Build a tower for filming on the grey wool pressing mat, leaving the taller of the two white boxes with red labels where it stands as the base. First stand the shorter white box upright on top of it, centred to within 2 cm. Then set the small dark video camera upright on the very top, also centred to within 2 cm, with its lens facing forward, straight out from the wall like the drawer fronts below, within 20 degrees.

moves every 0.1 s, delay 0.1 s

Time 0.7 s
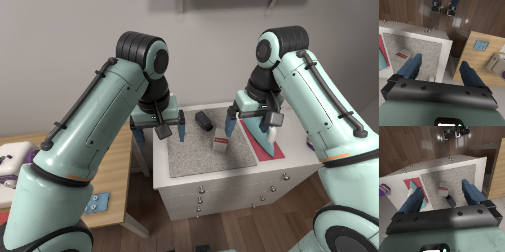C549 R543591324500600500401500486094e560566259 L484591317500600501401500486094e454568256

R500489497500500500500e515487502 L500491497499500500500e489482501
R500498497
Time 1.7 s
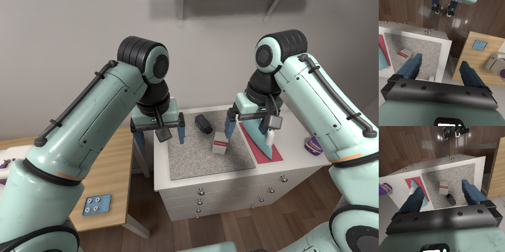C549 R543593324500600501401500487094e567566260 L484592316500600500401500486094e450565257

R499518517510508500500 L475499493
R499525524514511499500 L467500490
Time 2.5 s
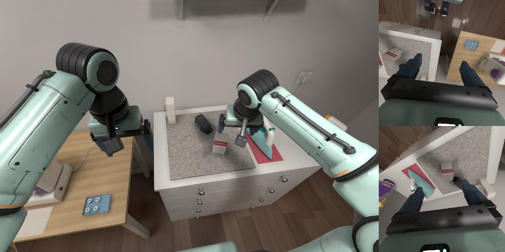C549 R543610340508594532401504513094e575568258 L463592310500600500401500486094e439565247

R500536535521509495500 L492500497
R500537536522507495500
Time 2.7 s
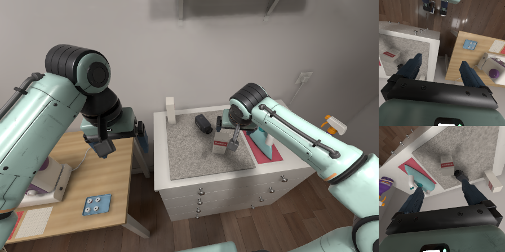C549 R543616346513590542402505520094e575568258 L460592309500600500401500486094e437565245

R500537537522505495500
R499537537523503496500
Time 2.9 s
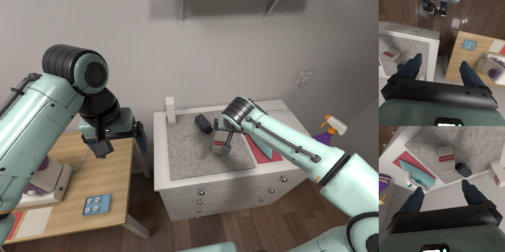C549 R543621350517585549403505524094e573567258 L460592309500600500401500486094e437565244

R499538536523501496500
R499538533522498496500
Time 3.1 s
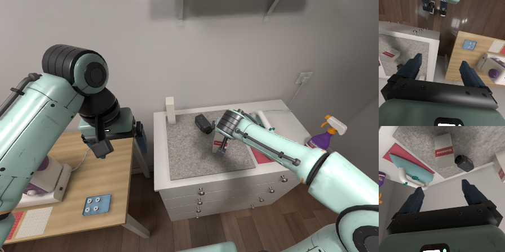C549 R543627357521578559404505527094e570566259 L460592309500600500401500486094e436565244

R498538529521496496500
R499537524519496497500e461498520
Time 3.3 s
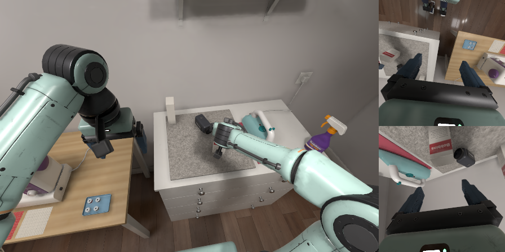C549 R543634364523566571404504527094e565566262 L460592309500600500401500486094e437565244

R499537519518495498500e462501524
R499534514516495499500e469505527
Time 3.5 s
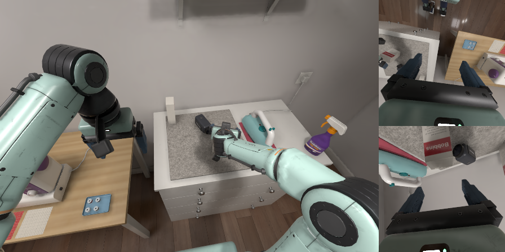C549 R543641368522558579403503525094e559565265 L460592309500600500401500486094e437565244

R499528510513495500500
R499520506510496500500
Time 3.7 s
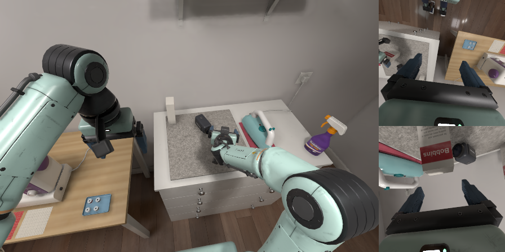C549 R543645370521552583403502523094e553566269 L460592309500600500401500486094e437565245

R499511503
hold
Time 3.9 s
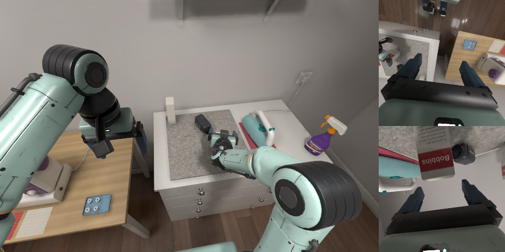C549 R542650371519545587402501521094e550567273 L460592309500600500401500486094e436565244

hold
hold
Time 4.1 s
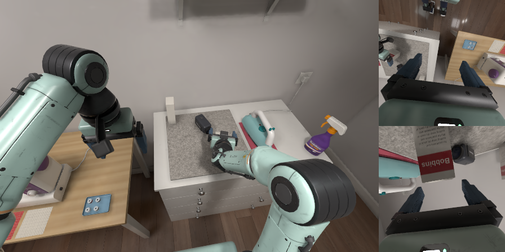C549 R542650371518544588402500520094e550567274 L460592309500600500401500486094e437565244

hold
R500506501500500500497
R500512501
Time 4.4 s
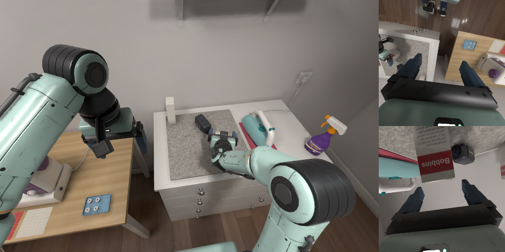C549 R542650371518544588402500520094e549567274 L460592309500600500401500486094e437565244

R501519502500500500497
R501524503e493509519
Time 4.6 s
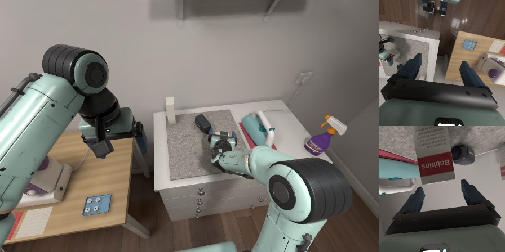C549 R542652371518544588402500520091e548568276 L460592309500600500401500486094e437565245

R501527503500500500497e496512522
R502527503e498513523
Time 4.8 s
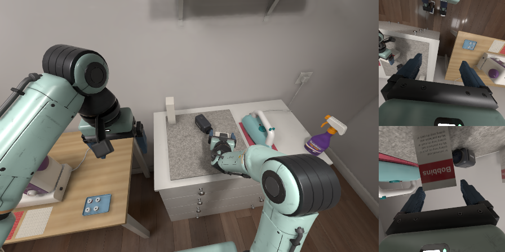C549 R542655372518544588402500520088e547569279 L460592309500600500401500486094e437565245

R501523503500500501497e499512521
R501518503e500510517
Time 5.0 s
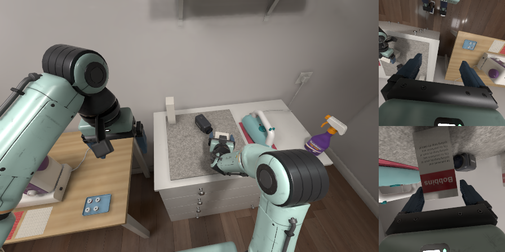C549 R543660372518544588402500520085e546571282 L460592309500600500401500486094e437565244

R500511502500500500497
hold
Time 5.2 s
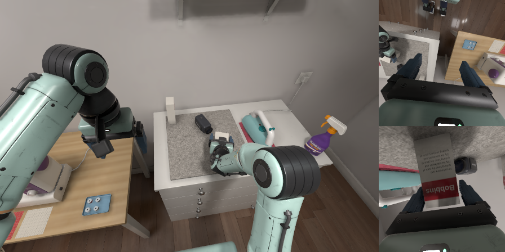C549 R543663373518544588402500520082e546573286 L460592309500600500401500486094e437565245

hold
R500500500500500500497
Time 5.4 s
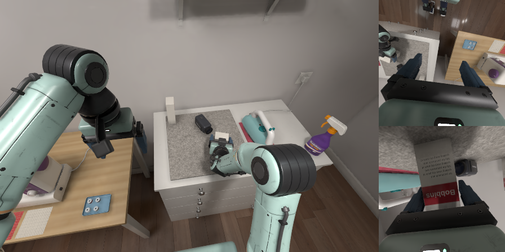C549 R543665373518544588402500520079e546574287 L460592309500600500401500486094e437565244

hold
R500501500500500500497
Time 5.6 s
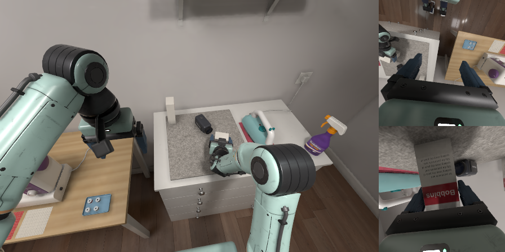C549 R543665373518544588402500520076e546574287 L460592309500600500401500486094e437565245

hold
R500500500500500500497
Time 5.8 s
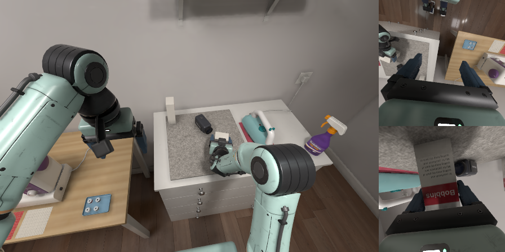C549 R543665373518544588402500520073e546574287 L460592309500600500401500486094e437565244

hold
R500500500500500500497
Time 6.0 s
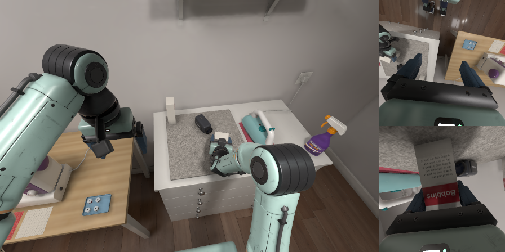C549 R543665373518544588402500520070e546574287 L460592309500600500401500486094e437565245

hold
hold
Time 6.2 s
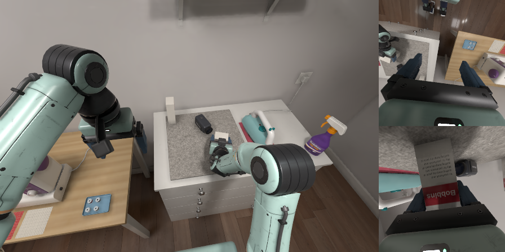C549 R543665373518544588402500520070e546574287 L460592309500600500401500486094e437565245

hold
R500493500e508497495
R498485500e514494489
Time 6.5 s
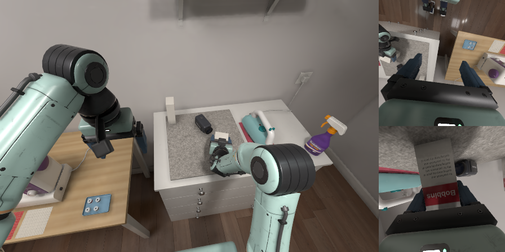C549 R543665373518544588402500520069e546574287 L460592309500600500401500486094e437565244

R494471503e516489481
R487461506500499500500e512487477
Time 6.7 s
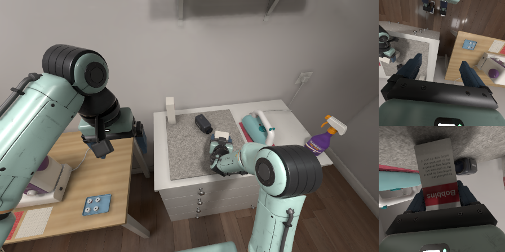C549 R543663373518544588402500520069e548573286 L460592309500600500401500486094e437565244

R474457513500498500500
R463458519500497500500 L499500500
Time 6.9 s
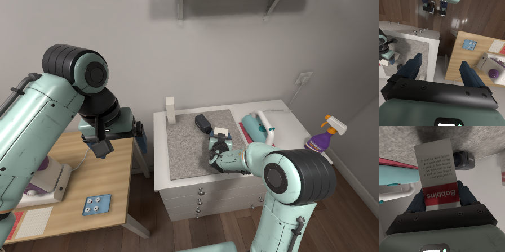C549 R541658374518544588402500520069e550571282 L460592309500600500401500486094e436565245

R452463525500496500500
R446467527500495500500
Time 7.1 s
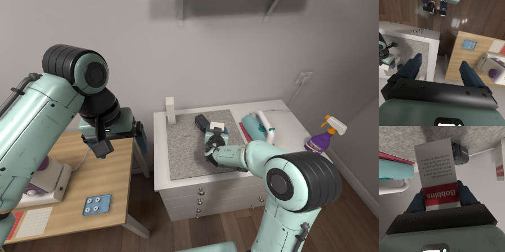C549 R536651377517544588402500519069e550570280 L460592309500600500401500486094e436565245

R443469528500494500500
R443470528500493500500
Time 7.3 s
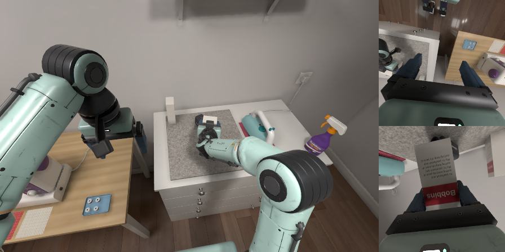C549 R527645381515544588401500516069e547570280 L460592309500600500401500486094e436565244

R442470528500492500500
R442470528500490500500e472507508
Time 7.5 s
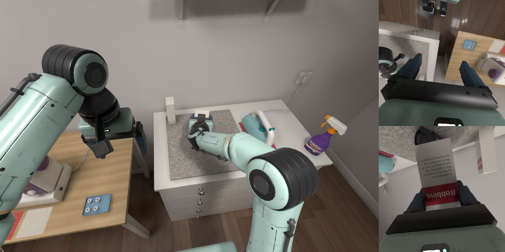C549 R516639387510545589401500512069e542570281 L460592309500600500401500486094e436565244

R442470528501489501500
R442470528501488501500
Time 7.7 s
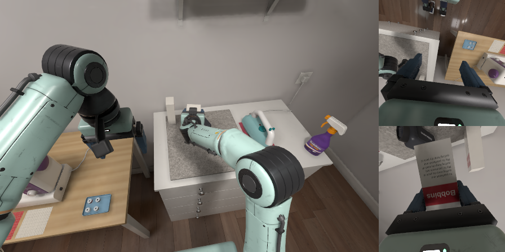C549 R506634392506545589400500506069e538571283 L460592309500600500401500486094e436565244

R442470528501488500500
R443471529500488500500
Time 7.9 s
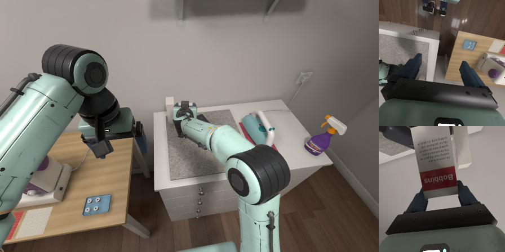C549 R499630396501544590400500501069e533573284 L460592309500600500401500486094e437565244

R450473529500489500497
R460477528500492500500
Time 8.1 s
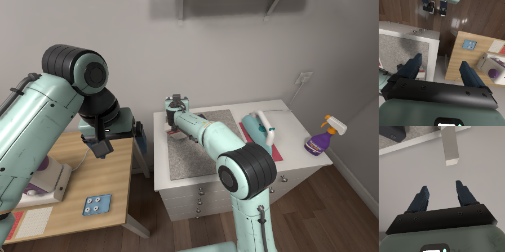C549 R489625400495544589400500494067e530576287 L460592309500600500401500486094e436565244

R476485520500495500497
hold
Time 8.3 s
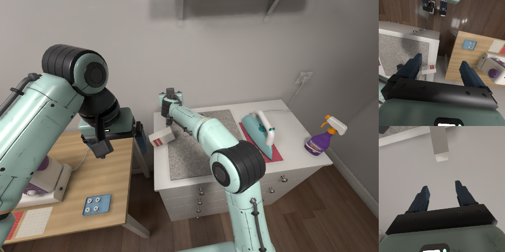C549 R480620406489545589401500488061e527579291 L460592309500600500401500486094e437565244

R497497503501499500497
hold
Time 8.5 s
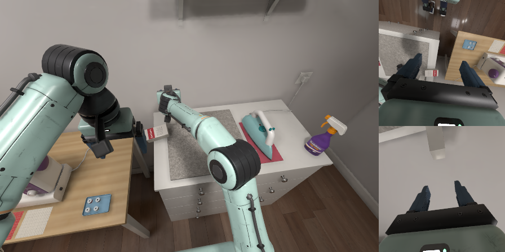C549 R479619408488545589401500487058e526581294 L460592309500600500401500486094e437565244

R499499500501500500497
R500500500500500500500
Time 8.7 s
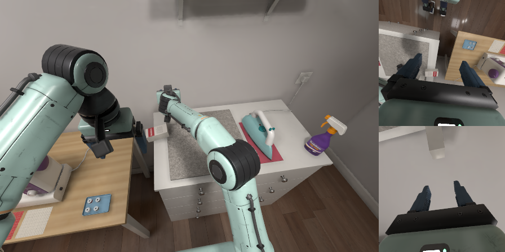C549 R479619408488544589401500487058e526581294 L460592309500600500401500486094e436565244

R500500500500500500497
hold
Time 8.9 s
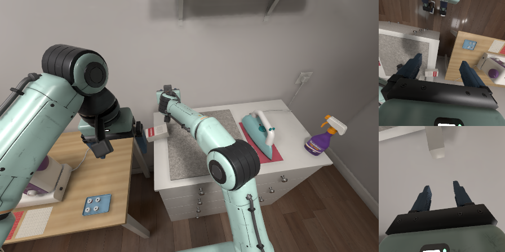C549 R479619408488544589401500487055e526581294 L460592309500600500401500486094e437565244

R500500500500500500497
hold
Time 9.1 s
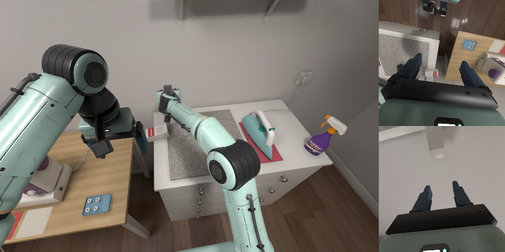C549 R479619408488544589401500487049e526581294 L460592309500600500401500486094e436565244

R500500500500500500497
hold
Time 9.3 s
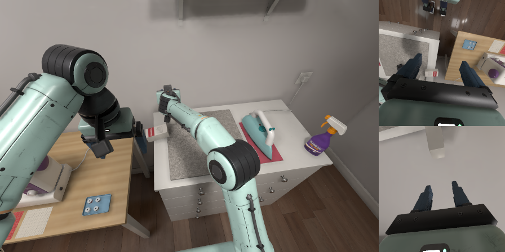C549 R479619408488544589401500487046e526581294 L460592309500600500401500486094e437565244

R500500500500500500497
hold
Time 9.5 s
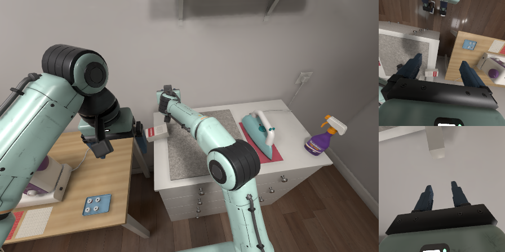C549 R479619408488544589401500487043e526581294 L460592309500600500401500486094e437565244

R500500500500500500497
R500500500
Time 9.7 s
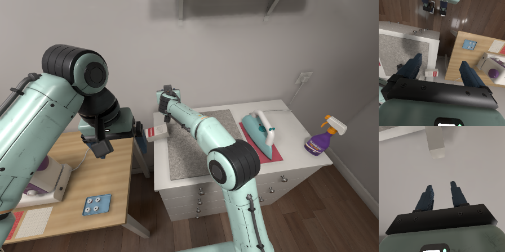C549 R479619408488544589401500487043e526581294 L460592309500600500401500486094e436565244

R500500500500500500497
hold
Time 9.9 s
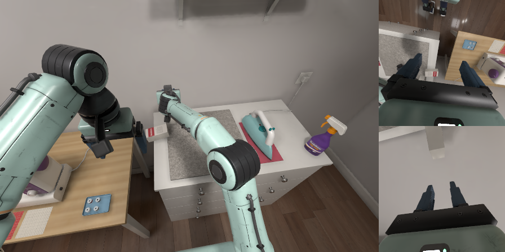C549 R479619408488544589401500487037e526581294 L460592309500600500401500486094e437565244

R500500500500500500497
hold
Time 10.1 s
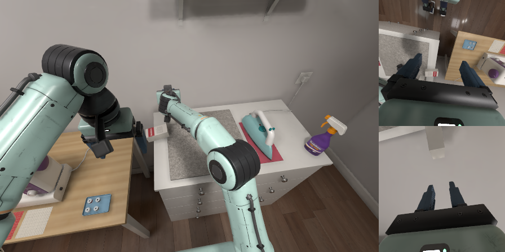C549 R479619408488544589401500487034e526581294 L460592309500600500401500486094e437565244

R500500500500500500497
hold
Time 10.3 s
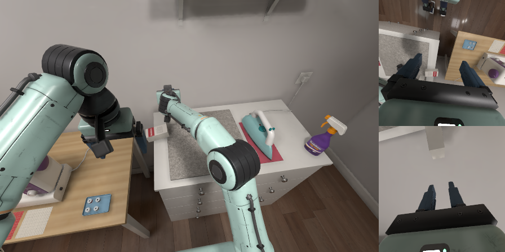C549 R479619408488544589401500487031e526581294 L460592309500600500401500486094e437565244

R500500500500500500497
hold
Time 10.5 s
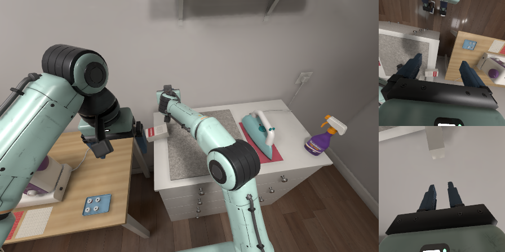C549 R479619408488544589401500487028e526581294 L460592309500600500401500486094e437565244

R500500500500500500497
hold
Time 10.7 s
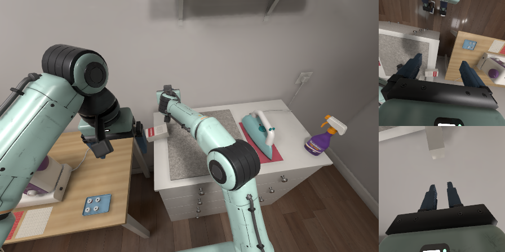C549 R479619408488544589401500487025e526581294 L460592309500600500401500486094e437565244

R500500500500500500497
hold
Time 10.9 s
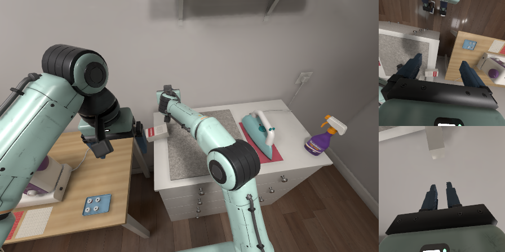C549 R479619408488544589401500487022e526581294 L460592309500600500401500486094e437565244

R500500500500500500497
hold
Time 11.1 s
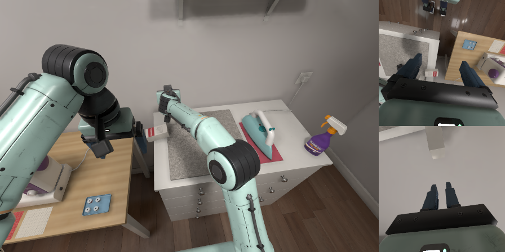C549 R479619408488544589401500487019e526581294 L460592309500600500401500486094e437565244

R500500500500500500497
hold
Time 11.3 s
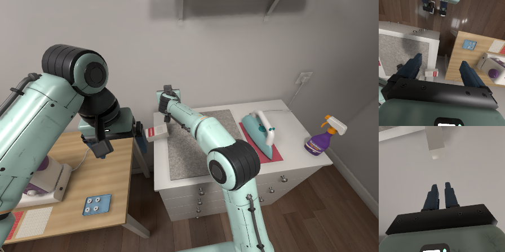C549 R479619408488544589401500487016e526581294 L460592309500600500401500486094e437565244

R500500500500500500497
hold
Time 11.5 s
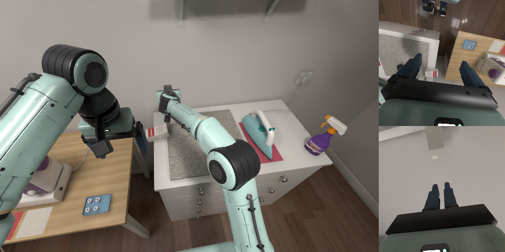C549 R479619408488544589401500487013e526581294 L460592309500600500401500486094e437565244

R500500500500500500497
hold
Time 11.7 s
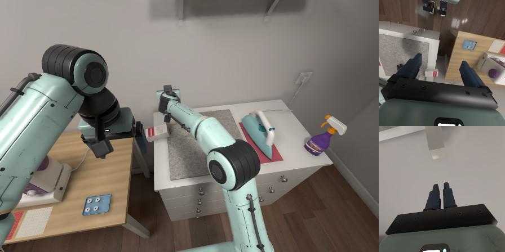C549 R479619408488544589401500487013e526581294 L460592309500600500401500486094e437565244

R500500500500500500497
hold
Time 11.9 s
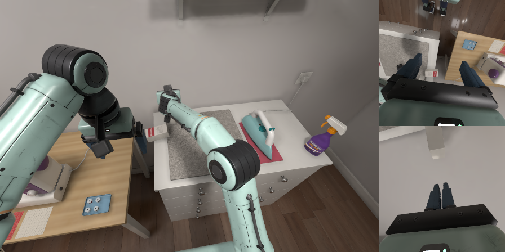C549 R479619408488544589401500487004e526581294 L460592309500600500401500486094e437565244

R502501500500499500540 L500502501501500499480
R506504500500497500540 L498508505503499497500
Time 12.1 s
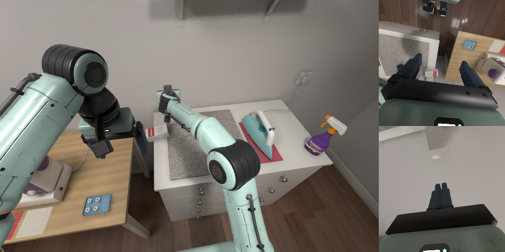C549 R479619408488544589401500487004e526581294 L460592309500600500401500486094e437565244

R513510500500493500540 L496518511505499494500
R522517499500488500540 L493531520509498489500
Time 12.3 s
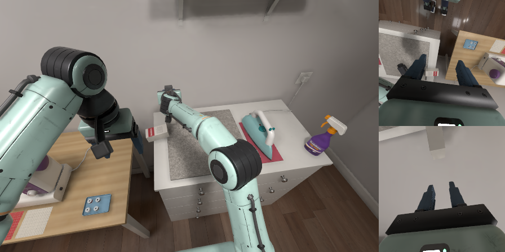C549 R479619408487544589401500486037e527581294 L460593309501600501401501486074e436565244

R529523498500484500540 L491539525511497485500
R532524498500484500519 L491538525512496484500
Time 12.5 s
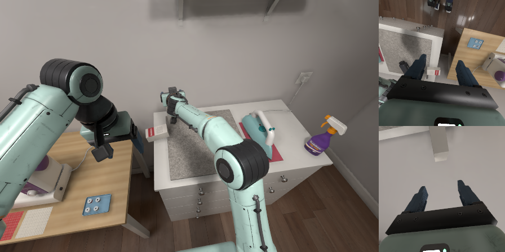C549 R483622408480544588402500478086e530580293 L458599313508599507402509485074e434565242

R529525496499486500500e514495496 L492534523510496486500
R527523496499488500500e503496496 L492530521509497487500
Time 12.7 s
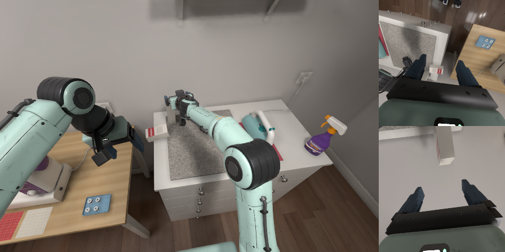C549 R489626408472544585405500469094e534579293 L457606317517598514403520484074e431565239

R529524496499488500500e504498499 L492532522509496486500
R538527498500487500500e512502505 L490540527511495482500
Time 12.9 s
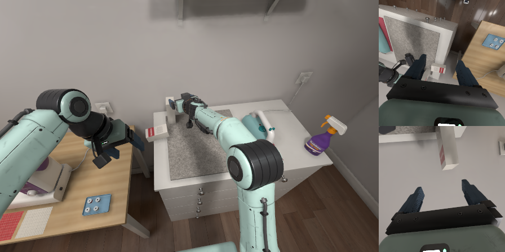C549 R493631407466545583407500462094e536578292 L456611321524595518405527483074e430566237

R547534498500487500500e524506510 L489548532513493479500
R553539497500489500500 L487553536513491477500
